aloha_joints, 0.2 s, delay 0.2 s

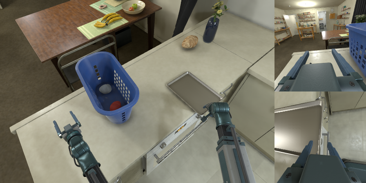R joints 43 5 40 -5 -62 55, 449 -561 23, 30 -38 -88, -94 4 -34, 51. L joints 0 74 103 0 -10 0, 861 169 191, 99 0 -17, 0 -100 -1, 80. Torso joints 652. Camera 255 103 965, 51 -35 -79, -61 -79 -4
[-0.002, 0.074, 0.103, -0.004, -0.173, -0.001, 1.00, 0.743, 0.005, 0.040, -0.085, -1.077, 0.962, 0.64, 0.652]

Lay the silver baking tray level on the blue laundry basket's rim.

[-0.002, 0.074, 0.103, -0.005, -0.173, -0.001, 1.00, 0.762, 0.003, 0.037, -0.042, -1.042, 0.953, 0.64, 0.652]
